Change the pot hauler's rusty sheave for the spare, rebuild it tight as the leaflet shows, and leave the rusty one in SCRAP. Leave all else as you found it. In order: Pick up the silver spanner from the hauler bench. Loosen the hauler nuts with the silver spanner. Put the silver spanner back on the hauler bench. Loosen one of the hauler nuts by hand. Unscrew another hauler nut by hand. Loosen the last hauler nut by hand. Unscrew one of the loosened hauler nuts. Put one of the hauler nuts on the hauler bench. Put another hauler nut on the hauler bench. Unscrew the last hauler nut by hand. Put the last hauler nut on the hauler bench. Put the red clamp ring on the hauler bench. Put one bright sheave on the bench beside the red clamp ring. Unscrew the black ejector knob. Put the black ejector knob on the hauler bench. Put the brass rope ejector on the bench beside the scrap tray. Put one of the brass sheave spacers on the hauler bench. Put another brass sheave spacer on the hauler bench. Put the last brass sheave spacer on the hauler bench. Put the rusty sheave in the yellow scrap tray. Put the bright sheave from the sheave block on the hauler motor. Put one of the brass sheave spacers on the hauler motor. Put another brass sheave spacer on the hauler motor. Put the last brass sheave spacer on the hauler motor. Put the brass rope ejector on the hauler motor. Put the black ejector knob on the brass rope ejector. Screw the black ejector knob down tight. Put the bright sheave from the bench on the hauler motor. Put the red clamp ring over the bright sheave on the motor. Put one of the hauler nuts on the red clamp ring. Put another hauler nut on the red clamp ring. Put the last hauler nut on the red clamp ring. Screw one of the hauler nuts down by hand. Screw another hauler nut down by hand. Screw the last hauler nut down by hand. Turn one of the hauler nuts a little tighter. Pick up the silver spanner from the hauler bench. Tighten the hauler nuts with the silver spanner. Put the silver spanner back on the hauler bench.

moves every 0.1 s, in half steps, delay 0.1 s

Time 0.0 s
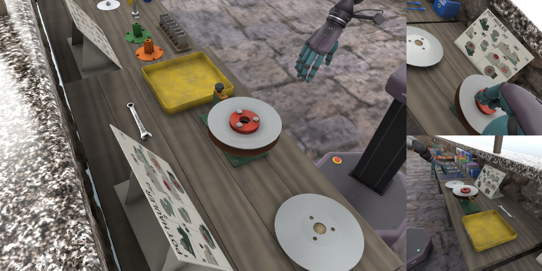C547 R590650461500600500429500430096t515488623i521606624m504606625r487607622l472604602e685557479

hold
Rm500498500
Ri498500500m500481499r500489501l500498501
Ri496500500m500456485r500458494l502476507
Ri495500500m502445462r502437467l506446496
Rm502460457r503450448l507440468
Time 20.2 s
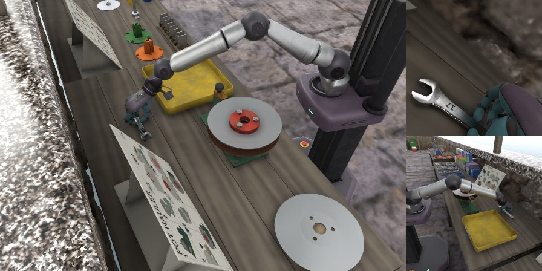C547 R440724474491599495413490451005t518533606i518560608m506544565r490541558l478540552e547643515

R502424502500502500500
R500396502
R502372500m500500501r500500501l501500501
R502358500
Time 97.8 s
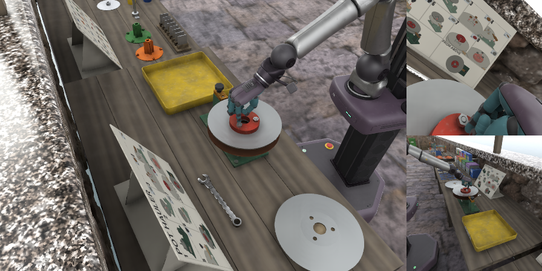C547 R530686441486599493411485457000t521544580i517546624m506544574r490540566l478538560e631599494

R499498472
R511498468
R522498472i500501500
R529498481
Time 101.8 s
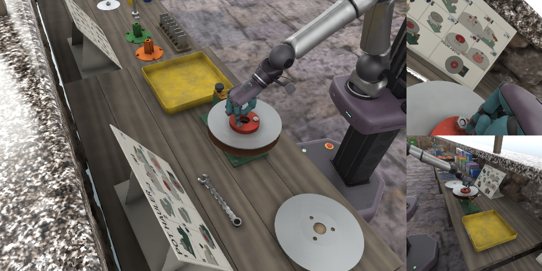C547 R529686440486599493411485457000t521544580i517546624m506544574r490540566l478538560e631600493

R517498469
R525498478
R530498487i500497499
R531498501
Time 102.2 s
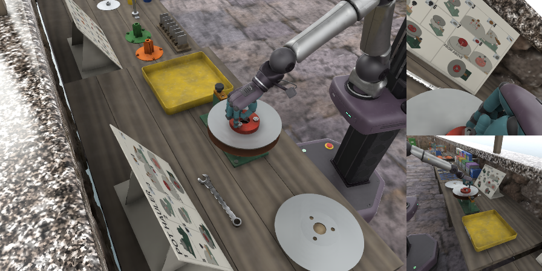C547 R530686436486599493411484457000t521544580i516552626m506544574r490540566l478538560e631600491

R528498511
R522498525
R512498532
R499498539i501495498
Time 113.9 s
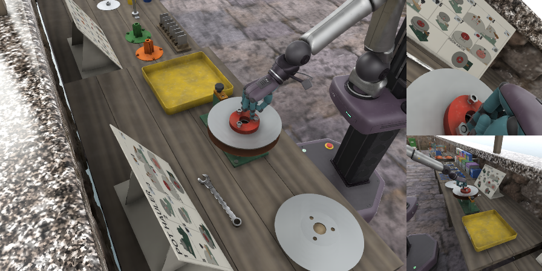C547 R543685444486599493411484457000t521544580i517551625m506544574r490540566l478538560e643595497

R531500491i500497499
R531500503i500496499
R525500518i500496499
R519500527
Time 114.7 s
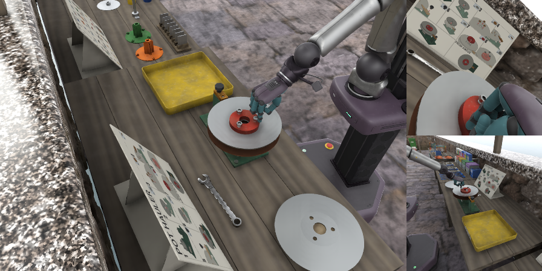C547 R549685444486599493412484456000t521544580i518545623m506544574r490540566l478538560e647594500

hold
Ri500501500
Ri500502501
hold
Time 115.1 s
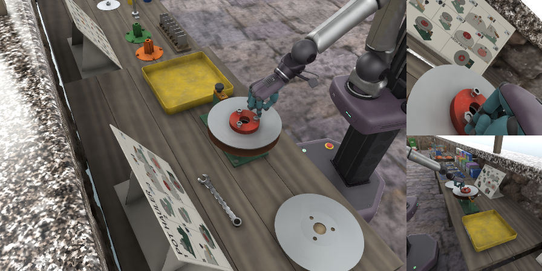C547 R548685448486599493411484457000t521544580i518544623m506544574r490540566l478538560e647594500

R500498502i500501501
R493498505i499503501
R483498509i499504501
R477498506i499504501
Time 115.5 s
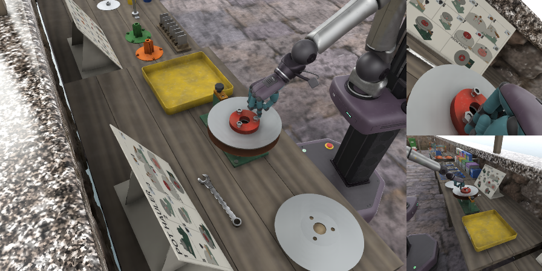C547 R548686448486599493411485457000t521544580i518545623m506544574r490540566l478538560e647594500

R473498499
R480498487
R486498478i499507502
R497498470i498508502
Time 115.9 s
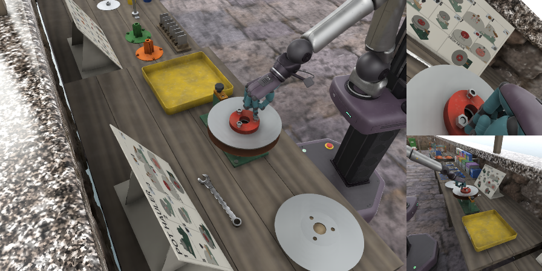C547 R544685448486599493411485457000t521544580i518544623m506544574r490540566l478538560e644595499

R509498468i499505502
R519498470i499505502
R529498479i500501500
R531498491i500499500
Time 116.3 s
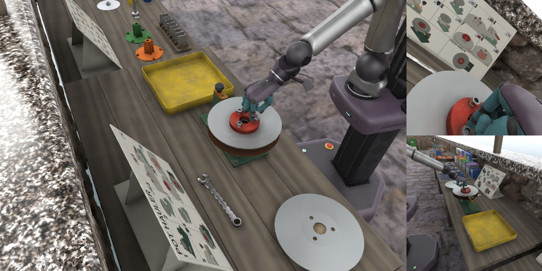C547 R544685443486599493411484457000t521544580i516554626m506544574r490540566l478538560e644595497

R531500503
R525500518i500498499
R519500527i500496499
R508500535
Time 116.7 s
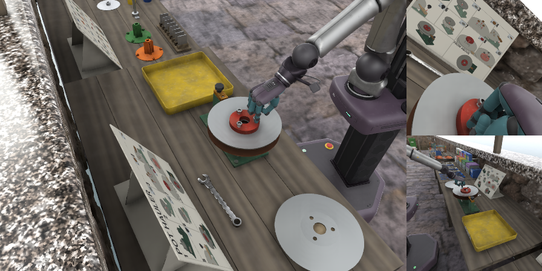C547 R548685442486599493411484457000t521544580i516554626m506544574r490540566l478538560e646595497

R495500541i500496499
R480500540i500498499
R473498531
R474498513i500501500
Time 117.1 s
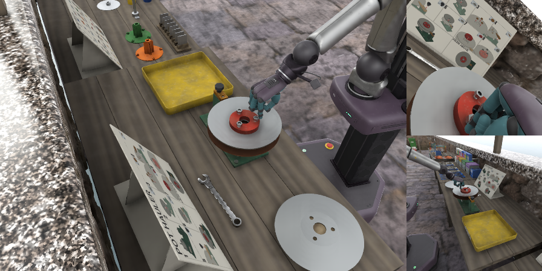C547 R548685447486599493411484457000t521544580i518544623m506544574r490540566l478538560e647594500

R474498500
R480500489
R486498478
R497498470i499504502
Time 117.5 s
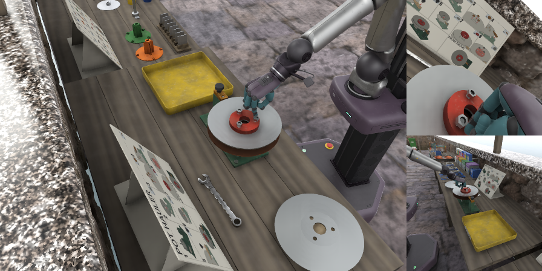C547 R544685448486599493411485457000t521544580i518542622m506544574r490540566l478538560e644595499

R508498466
R519498468i499502501
R528498477i499500500
R533498490i500498499
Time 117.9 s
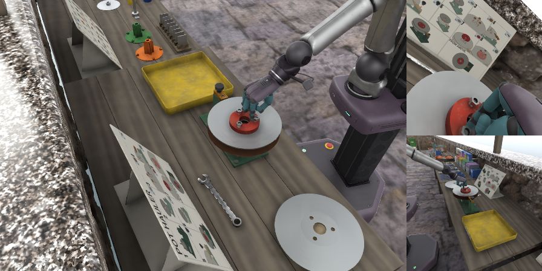C547 R543685444486599493411484457000t521544580i517551626m506544574r490540566l478538560e643595497

R531498505
R527500516i500497499
R519500527i501495499
R508500535i501494498
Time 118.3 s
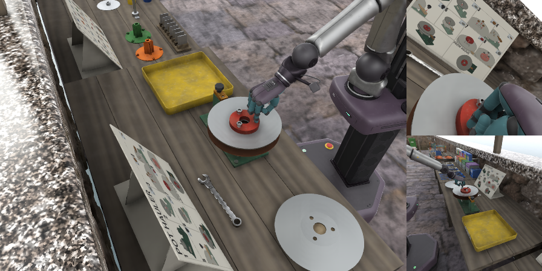C547 R548685442486599493411484457000t521544580i516554626m506544574r490540566l478538560e646595497

R495500541
R483500543i500493498
R473500543i500490497
R466500538
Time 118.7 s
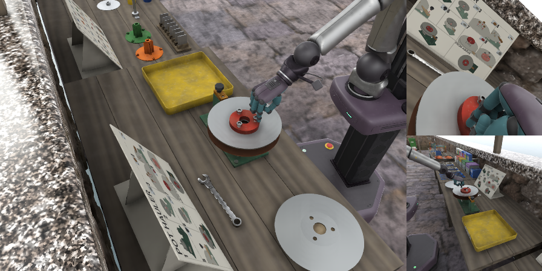C547 R549685443486599492412484455000t521544580i518555627m506544574r490540566l478538560e647594499

R461500533i499490496
R464500525i499491496
R467498518i499492497
R478498512i500491497
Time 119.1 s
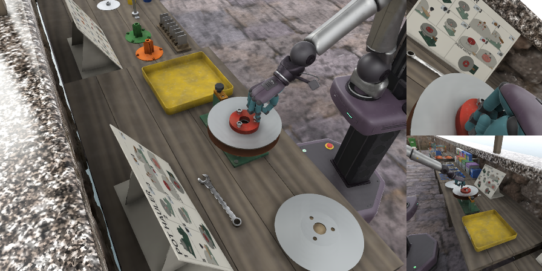C547 R547685442487599491412484455000t521544580i518548624m506544574r490540566l478538560e644595499

R493498507i501492497
R519498482
R528498477
R534500484
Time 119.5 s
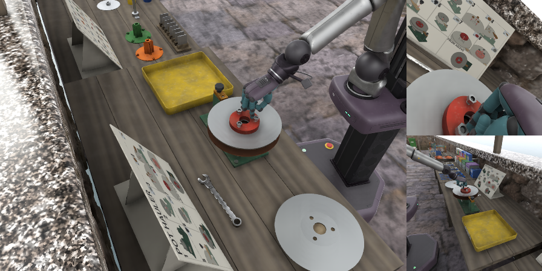C547 R543685445486599493411484458000t521544580i517550625m506544574r490540566l478538560e644595497

R536500498i501491496
R531500515i501490496
R521500529
R506498535i500495498
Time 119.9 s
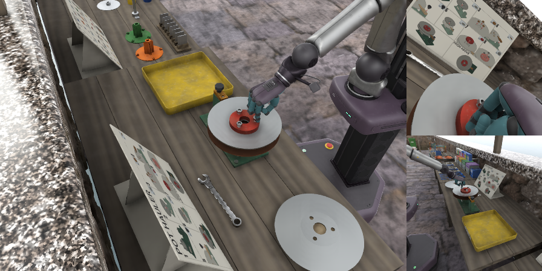C547 R548685442486599493411484457000t521544580i518544623m506544574r490540566l478538560e647594498

R494500536i500496498
R485500529i499501501
R479498522i499505503
R476498512i499506503
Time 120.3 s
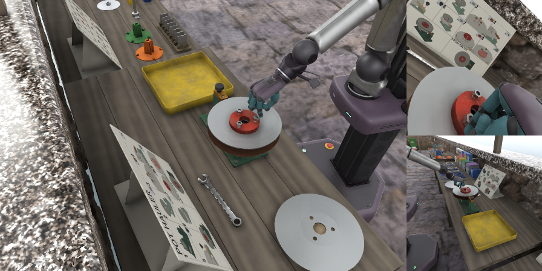C547 R548685447486599493411484457000t521544580i518541622m506544574r490540566l478538560e647594499

R474498502
R473500497i499503501
R473496497i499504502
R478476500i499504501
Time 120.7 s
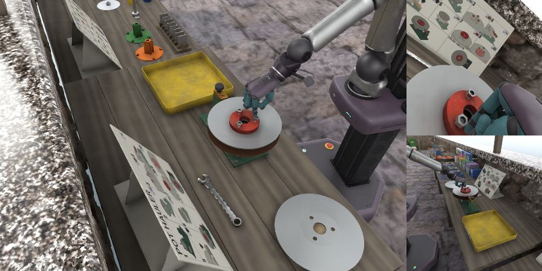C547 R544685448486599493411485457000t521544580i518545624m506544574r490540566l478538560e644595499

R483454505502500498500i500501500
R473442511506500489500
R458442517509500480500i500502501
R451456521510500478500i500502501
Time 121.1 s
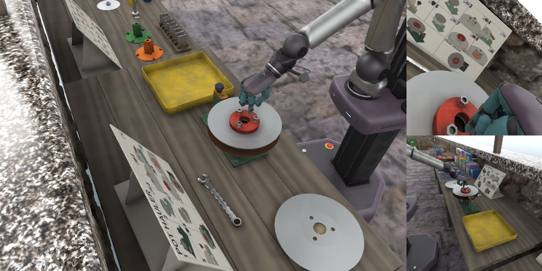C547 R540680448487599494411486457000t521544580i518546624m506544574r490540566l478538560e643595499

R456466518511500480500
R474480513508500486500
R487488508
hold
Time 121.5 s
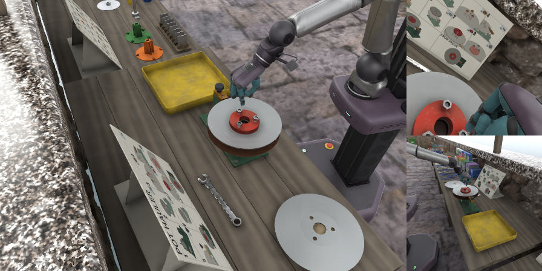C547 R533674451499600500410499456000t521544580i518548625m506544574r490540566l478538560e636597497

hold
hold
R502510498497500505500
R503522493494500511500
